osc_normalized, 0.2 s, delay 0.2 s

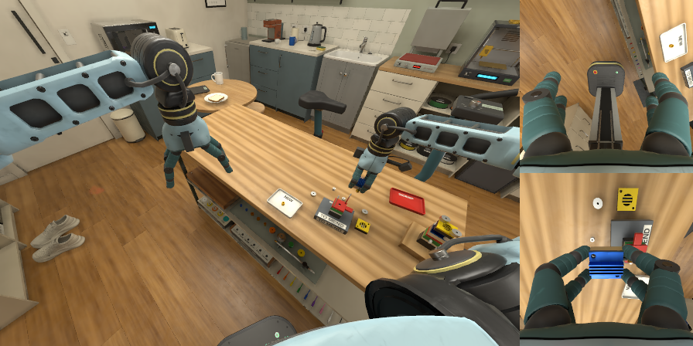R 383 -484 156, 0 1 -100, -58 81 1, 37, tips 18 -27 131, 19 27 131, -19 27 131, -19 -27 131. L 457 -2 312, 0 0 -100, 0 -100 0, 112, tips 19 66 131, 19 -66 131, -19 -66 131, -19 66 131. Base. Camera 129 -31 605, 66 -25 -71, -35 -94 0

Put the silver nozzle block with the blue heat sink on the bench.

[0.036, -0.135, -0.238, 0.000, 0.000, 0.000, 0.60, 0.000, 0.000, 0.000, 0.000, 0.000, 0.000, 0.000, 0.000, 0.000, 0.000, 0.000, 0.000, 0.000, 0.000, 0.000, 0.000, 0.000, 0.000, -1.00, 0.000, 0.000, 0.000, 0.000, 0.000, 0.000, 0.000, 0.000, 0.000, 0.000, 0.000, 0.000, 0.000, 0.000, 0.000]
